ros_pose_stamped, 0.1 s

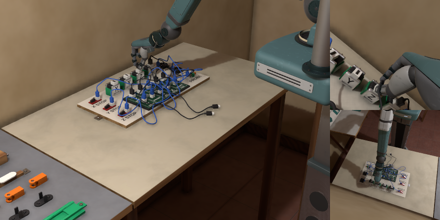R 760 129 94, 23 5 -97, 96 14 23, 5, tips 15 32 125, 16 59 127, 7 45 65. Base. Camera -654 1175 867, 67 -56 -49, -65 -76 -1
pose: {position: {x: 0.7598, y: 0.1292, z: 0.0937}, orientation: {x: 0.649, y: 0.752, z: 0.094, w: 0.071}}
gripper: {position: 0.0050}
thumb: {thumb_x: 0.0148, thumb_y: 0.0315, thumb_z: 0.1254}
index: {index_x: 0.0156, index_y: 0.0585, index_z: 0.1269}
middle: {middle_x: 0.0067, middle_y: 0.0446, middle_z: 0.0650}
base: {forward: 0.0000, left: 0.0000, turn_left: 0.000}

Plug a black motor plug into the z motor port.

pose: {position: {x: 0.7561, y: 0.1274, z: 0.0929}, orientation: {x: 0.649, y: 0.752, z: 0.094, w: 0.071}}
gripper: {position: 0.0000}
thumb: {thumb_x: 0.0163, thumb_y: 0.0421, thumb_z: 0.1228}
index: {index_x: 0.0173, index_y: 0.0475, index_z: 0.1237}
middle: {middle_x: 0.0067, middle_y: 0.0446, middle_z: 0.0647}
